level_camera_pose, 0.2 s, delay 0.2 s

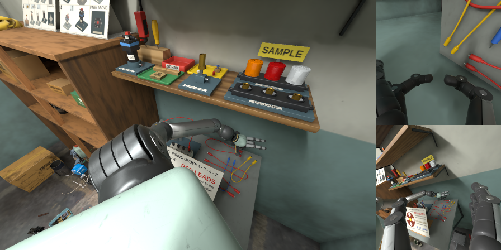R 417 234 -106, 3 7 100, 94 34 -5, 126, tips 0 -75 145, 23 74 147, 0 74 147, -23 74 147. L 377 681 522, 75 66 6, -62 68 39, 20, tips 0 19 129, 23 -103 129, 0 -18 130, -23 -100 131. Base. Head 61 43. Camera 810, 0 68 73, 100 0 0
R604559223503507600594534495126t500500500i500500500m500500500r500500500 L594670380575566506438568539020t500500500i500500500m500500500r500500500 B500500500 E500500

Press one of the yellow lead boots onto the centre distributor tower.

L607684375557581513434536565020r500497497 E499500
